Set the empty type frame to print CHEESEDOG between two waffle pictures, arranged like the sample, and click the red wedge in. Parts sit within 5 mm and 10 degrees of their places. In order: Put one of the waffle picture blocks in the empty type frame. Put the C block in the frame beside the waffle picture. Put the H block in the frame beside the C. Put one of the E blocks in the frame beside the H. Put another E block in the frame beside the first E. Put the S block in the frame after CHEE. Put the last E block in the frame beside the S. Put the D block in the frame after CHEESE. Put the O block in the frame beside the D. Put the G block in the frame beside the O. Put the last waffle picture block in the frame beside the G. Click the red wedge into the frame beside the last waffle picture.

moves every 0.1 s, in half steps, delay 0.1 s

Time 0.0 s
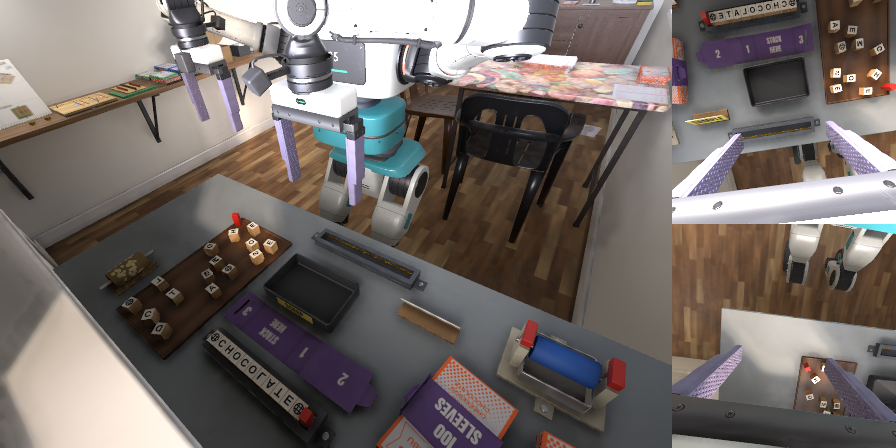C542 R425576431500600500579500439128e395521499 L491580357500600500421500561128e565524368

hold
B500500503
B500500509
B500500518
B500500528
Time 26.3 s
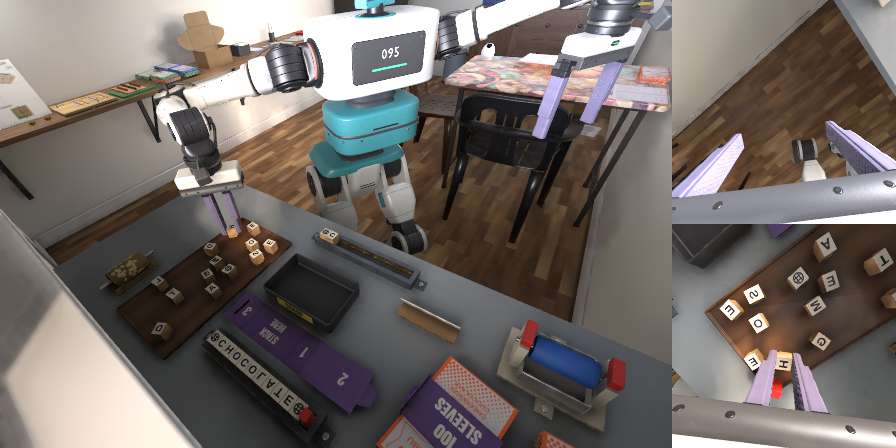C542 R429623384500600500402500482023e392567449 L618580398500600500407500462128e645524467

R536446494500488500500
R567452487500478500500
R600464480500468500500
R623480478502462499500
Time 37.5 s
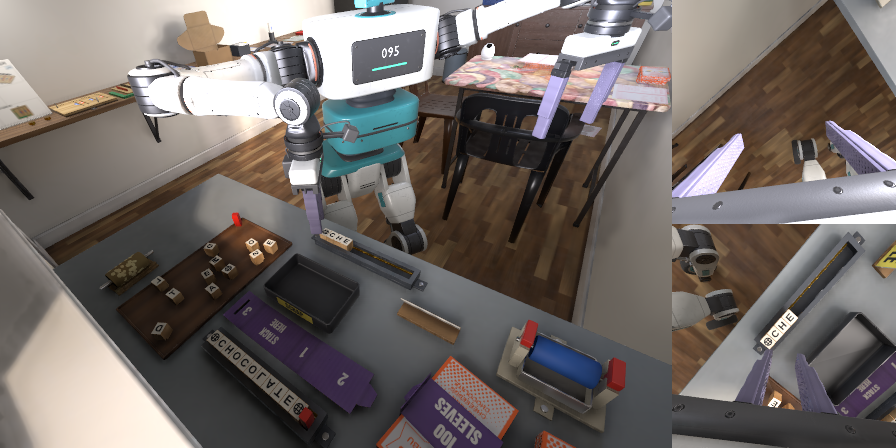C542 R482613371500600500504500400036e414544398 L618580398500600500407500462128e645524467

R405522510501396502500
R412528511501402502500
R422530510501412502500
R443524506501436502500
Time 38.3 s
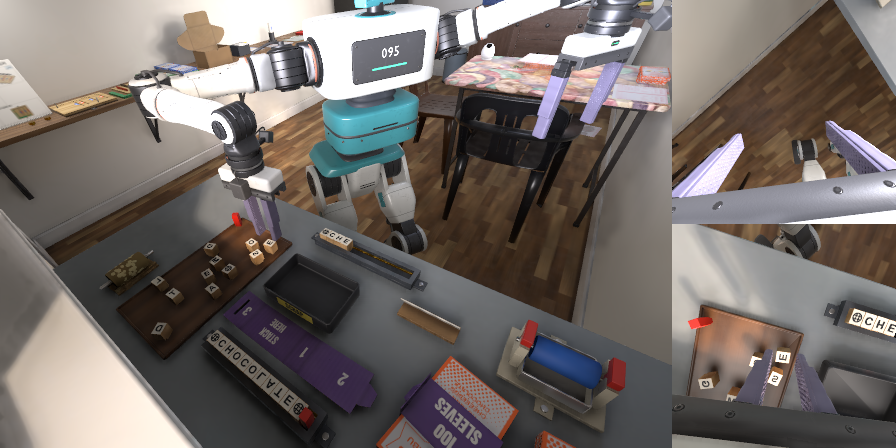C542 R455621374501600500588499452036e397553423 L618580398500600500408500462128e645524467

hold
R500502500
R500516500
R499530498500498500500
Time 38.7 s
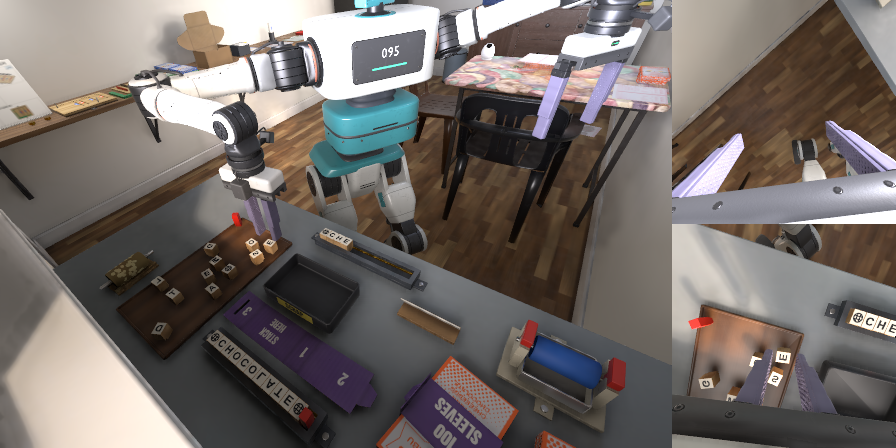C542 R455621374500600500588500452036e397553422 L618580398500600500407500462128e645524467

R499532498
R500528500
R500518500
hold
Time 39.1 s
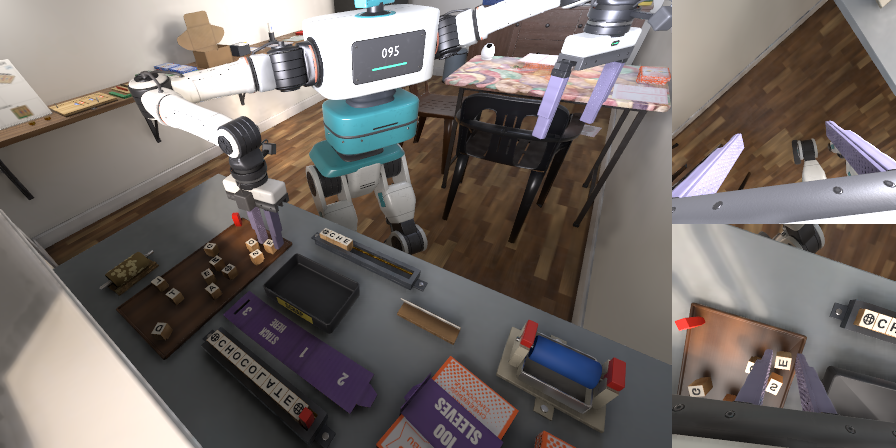C542 R455628374500600500588500453036e397553422 L618580398500600500407500462128e645524467

hold
hold
R500498500500500500480
hold
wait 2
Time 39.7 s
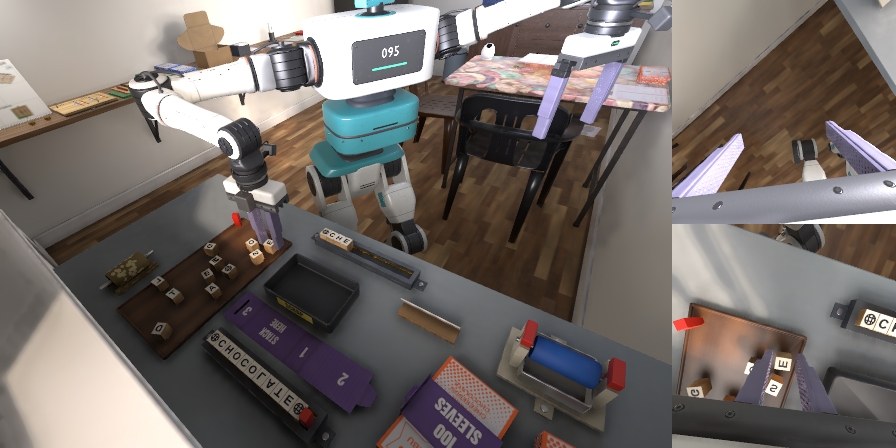C542 R455628374500600500588500453030e397553422 L618580398500600500407500462128e645524467

hold
hold
R500494500500500500492
R500484500
R500470500
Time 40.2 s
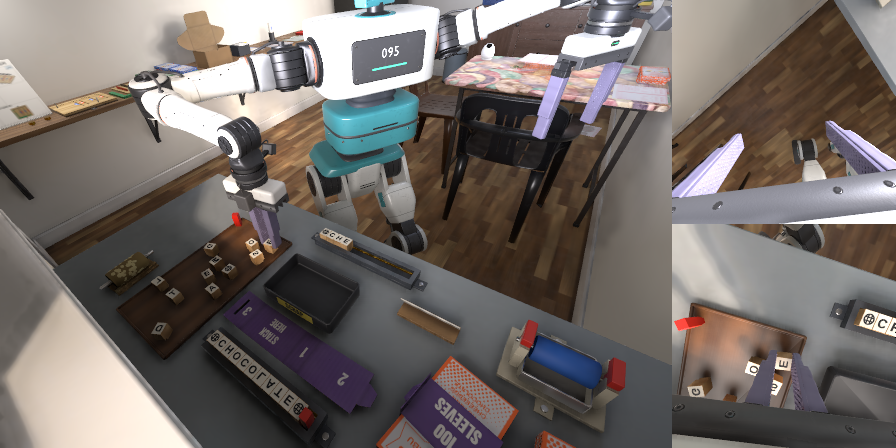C542 R455627374500600500588500453023e397553422 L618580398500600500407500462128e645524467

R501456502500502500500
R510446499500510500500
R527444494500526500500
R551452490500548500500
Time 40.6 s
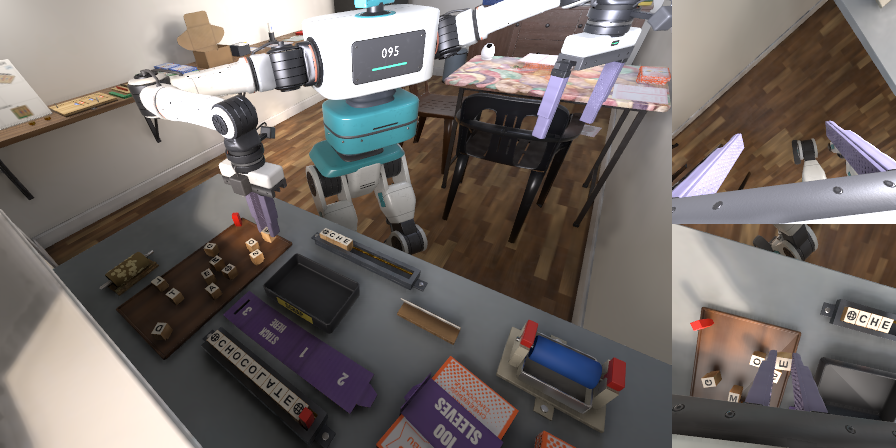C542 R456617374500600500585500447023e397553422 L618580398500600500407500462128e645524467

R575464487500572500500
R591480485500588500500
R599496482500596500500e562474418
R603508481499600498500e569474422
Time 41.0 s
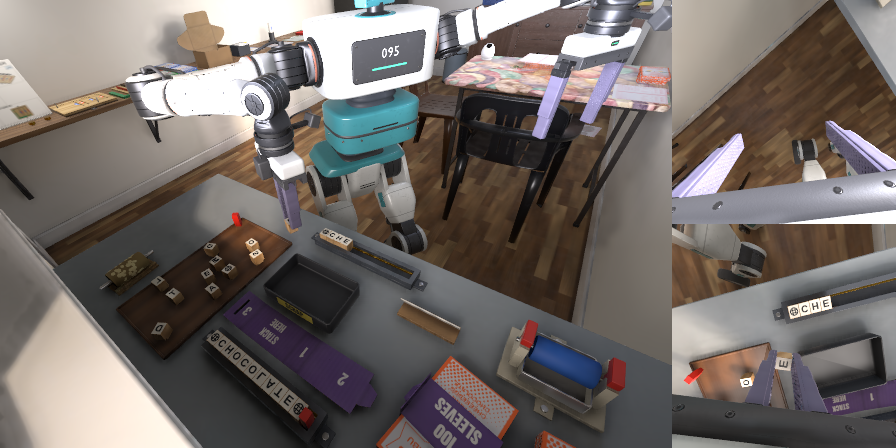C542 R474610371499600500543500410023e406549407 L618580398500600500407500462128e645524467

R603518481499602498500e572480430
R597528483499598498500e576488437
R591534483498590499500
R573532488498572499500
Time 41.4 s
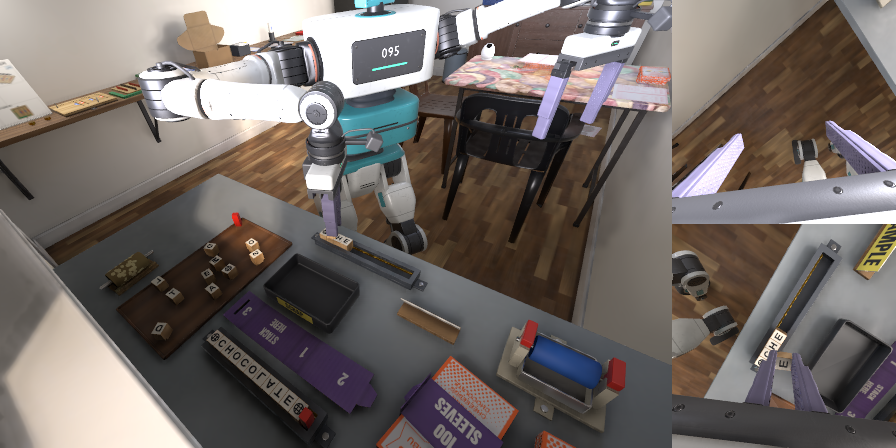C542 R496615367499600501469500405023e423544391 L618580398500600500407500462128e645524467

R550524492499550498500
R526514495499528498500
hold
R500500500499502498500
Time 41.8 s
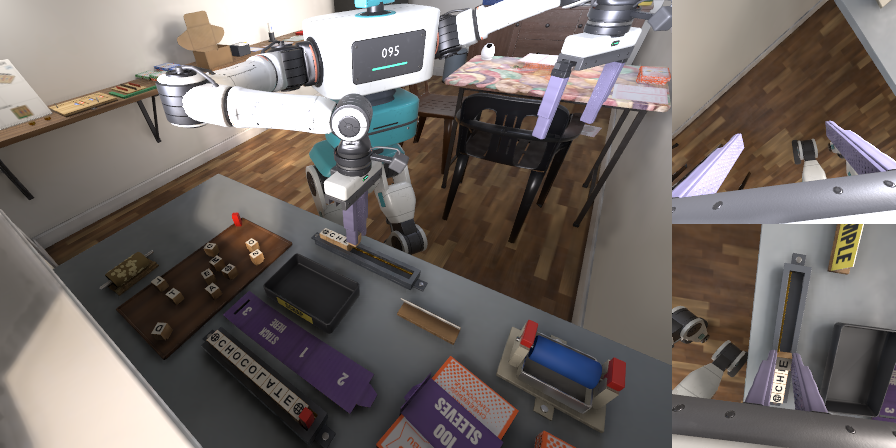C542 R506619365500600500440500420023e433545384 L618580398500600500407500462128e645524467

R500500500
hold
R498508501
R497520503
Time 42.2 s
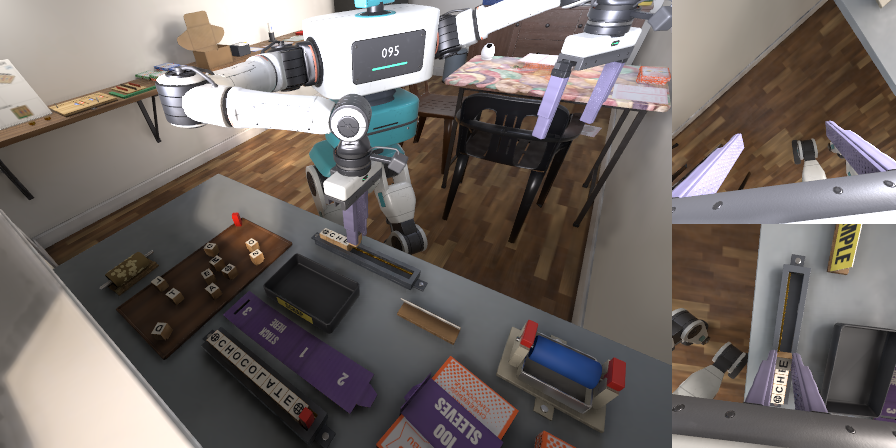C542 R506619365500600500440500420023e433545384 L618580398500600500407500462128e645524467

R497528503
R498524501
R499518498
R499512498
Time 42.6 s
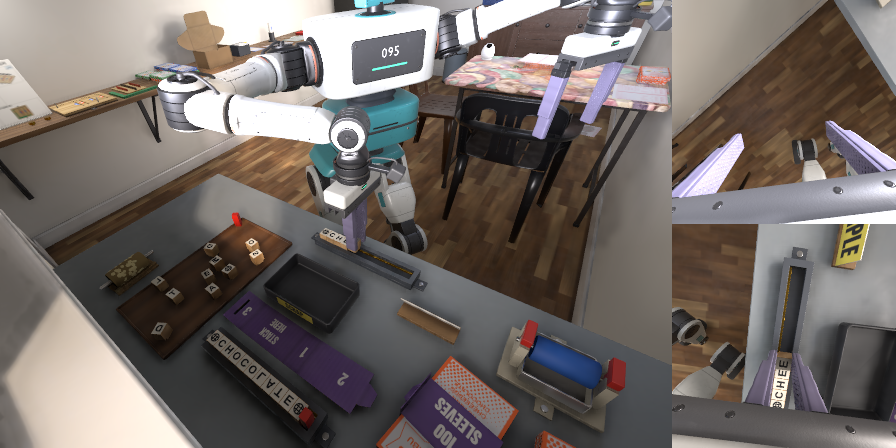C542 R505624366500600500440500420023e433547384 L618580398500600500407500462128e645524467

R498510499
R496514501
R497512503
hold
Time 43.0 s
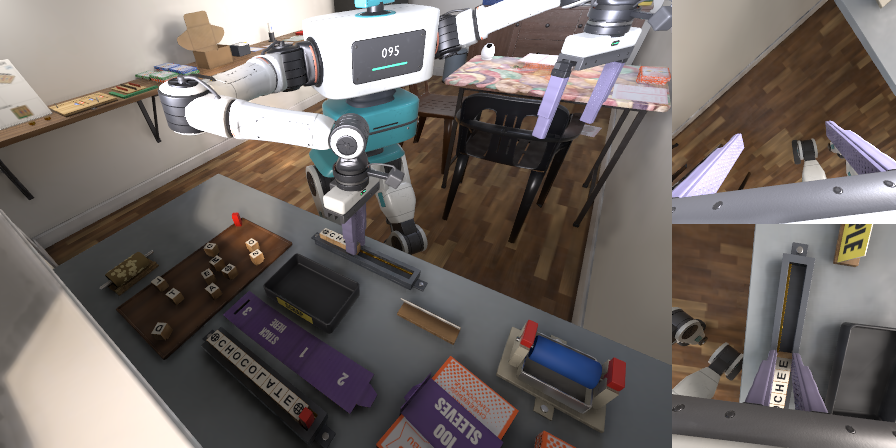C542 R505627366500600500440500420023e432548384 L618580398500600500407500462128e645524467

hold
R499504502500500500510
R499504502500500500509
hold
hold
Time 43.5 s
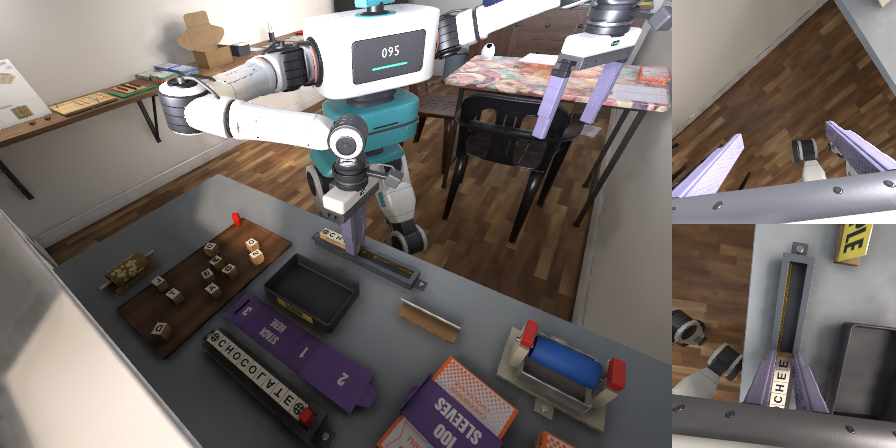C542 R504627366501600500440500420025e432548384 L618580398500600500407500462128e645524467

R500492500
R500482500
R493468498
R479454498500502500500e483476513
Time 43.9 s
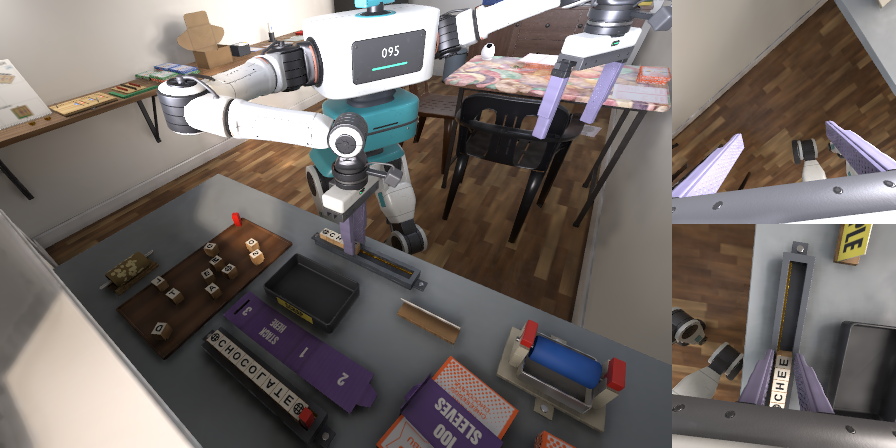C542 R504626366500600500440500420032e432548385 L618580398500600500407500462128e645524467

R454446499500504500504
R423448499501506502500
R399462497501508502500
R389482496500510500500
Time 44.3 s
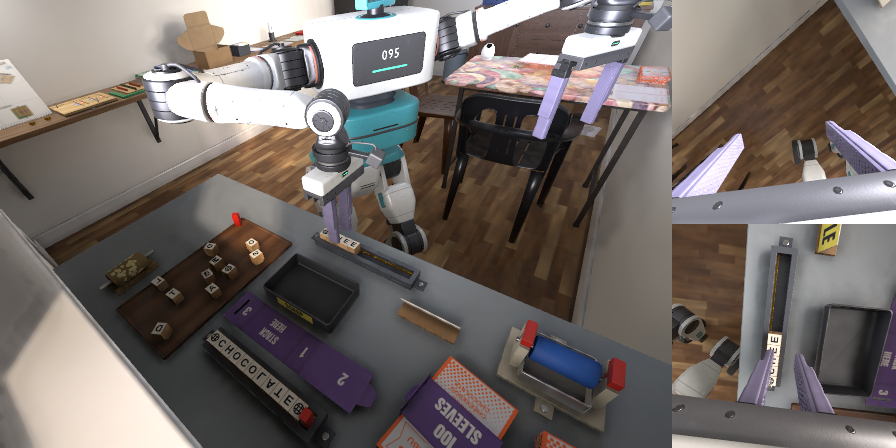C542 R497617365500600500438500421032e423544391 L618580398500600500407500462128e645525467

R384502495500510500500
R381516496501510502500
R384526495501510502500
R395530496501508502500
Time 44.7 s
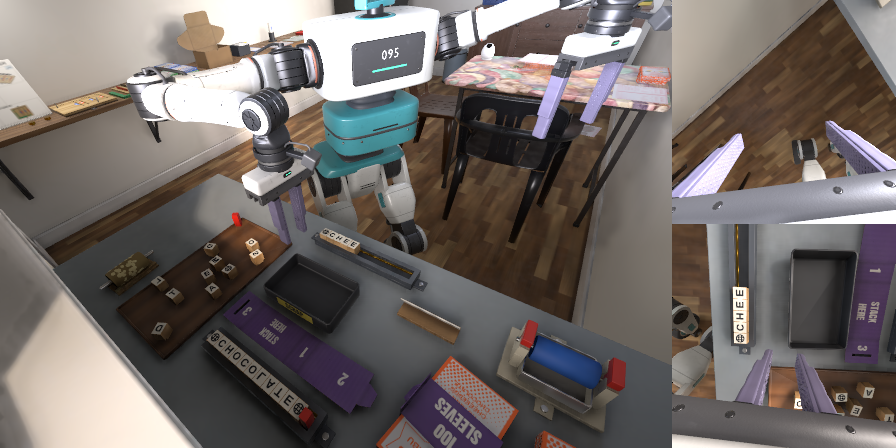C542 R472614365501600500433500426036e406549407 L618580398500600500407500462128e645525467

R416528497501506502500
R443520497501506502500
R468510499
R489504499
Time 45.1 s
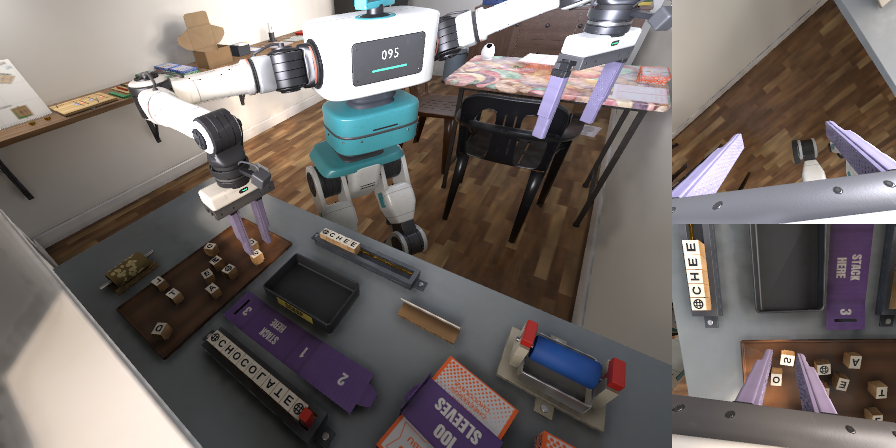C542 R450620364501600500429500430036e398553419 L618580398500600500407500462128e645525467

hold
hold
hold
R501516502
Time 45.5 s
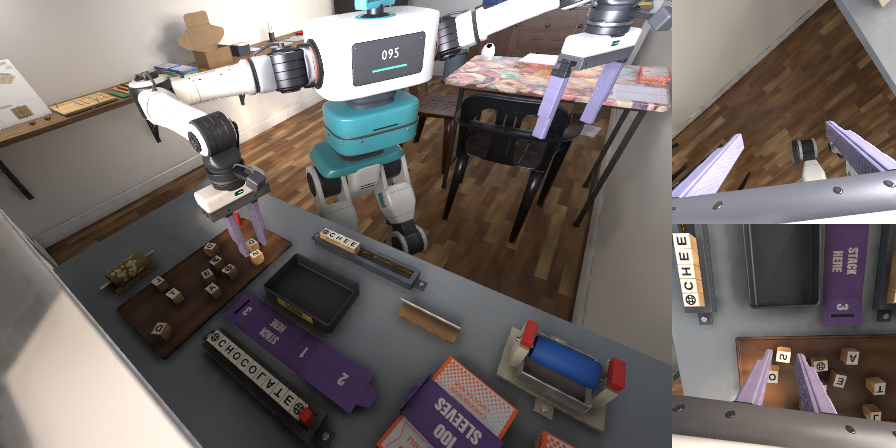C542 R448621364500600500428500431036e398553420 L618580398500600500407500462128e645525467

R501532502
R500534500
R499528498
R500518500
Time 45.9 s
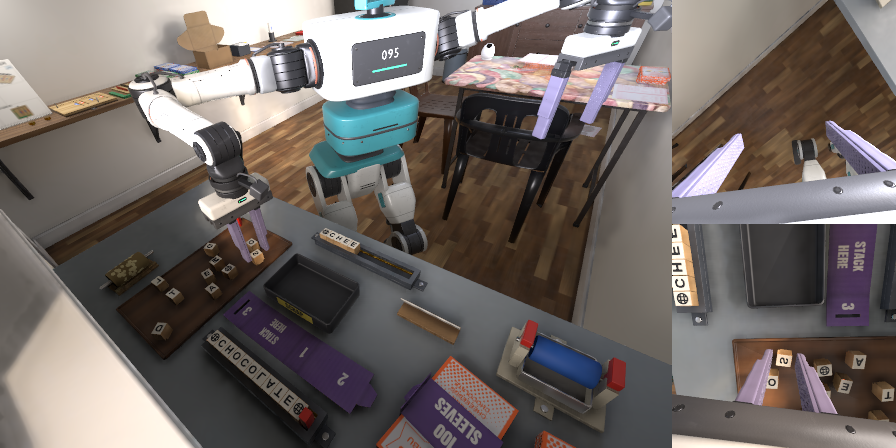C542 R448626364500600500428500431036e398554420 L618580398500600500407500462128e645525467

hold
hold
hold
R500498500500500500480
hold
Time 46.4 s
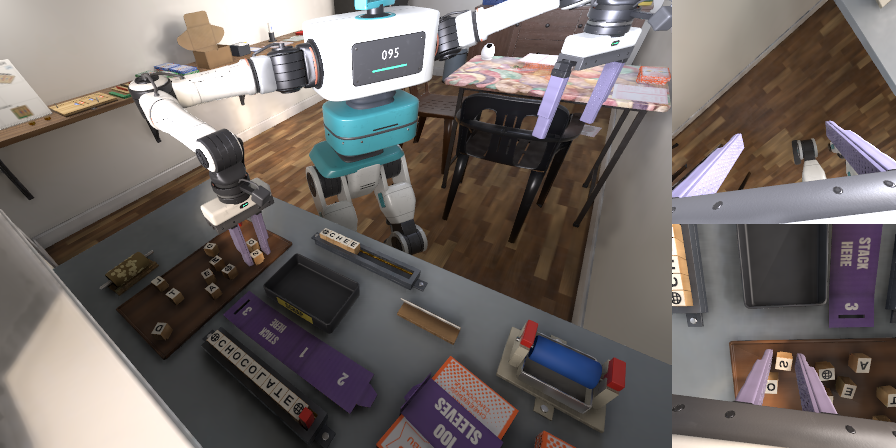C542 R448628364500600500428500431036e398554420 L618580398500600500407500462128e645525467

R500500500
hold
hold
hold
R500494500500500500492
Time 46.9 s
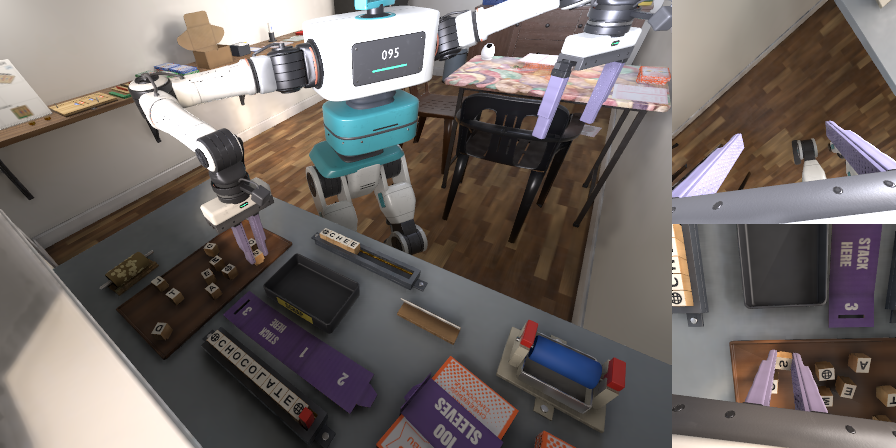C542 R448628364500600500428500431023e398554420 L618580398500600500407500462128e645525467

R500484500
R500470500
R500456500
R512446499
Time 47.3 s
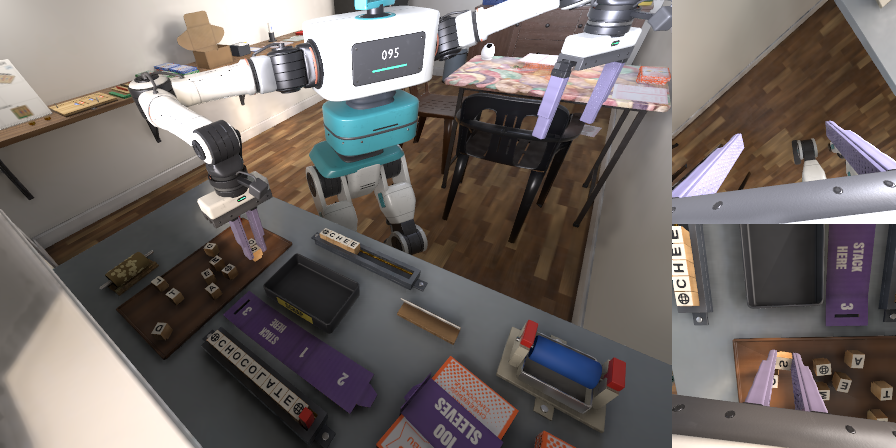C542 R448623364500600500428500431023e398554420 L618580398500600500407500462128e645525467

R533444499500498500500
R562450499500494500500e525478457
R591464497500492500500e540470437
R611480496500492500500e553468423
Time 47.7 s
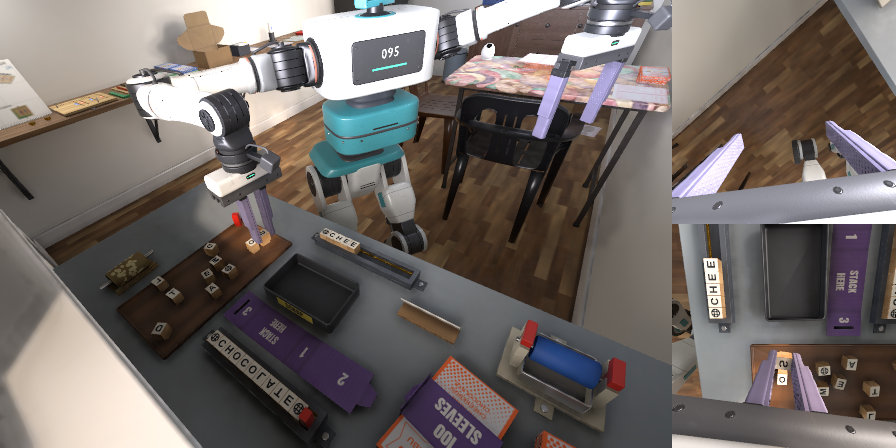C542 R458612364500600500430500429023e401551415 L618580398500600500407500462128e645524467

R620494497502492499500
R622508497501490498500
R624520496499490498500
R618528498499492498500
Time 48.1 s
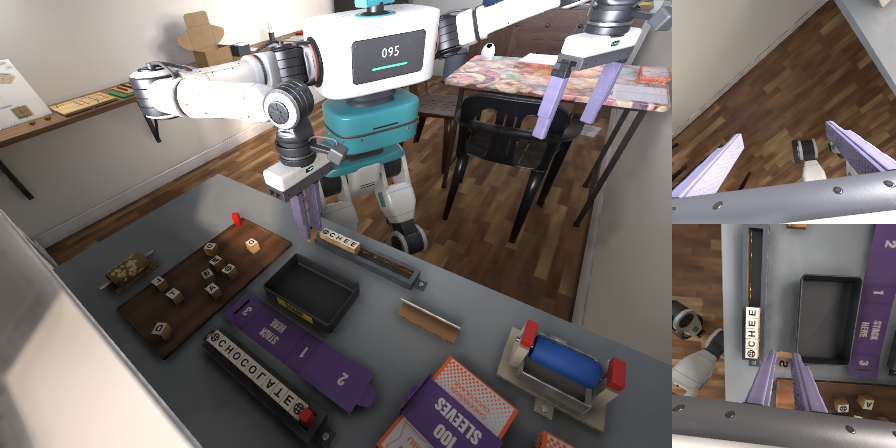C542 R485612363499600501435500424023e415545397 L618580398500600500408500462128e645524467

R612534497499492498500e586496442
R589532498499492498500e570496459
R558522498e545500477
R530510498e523506487
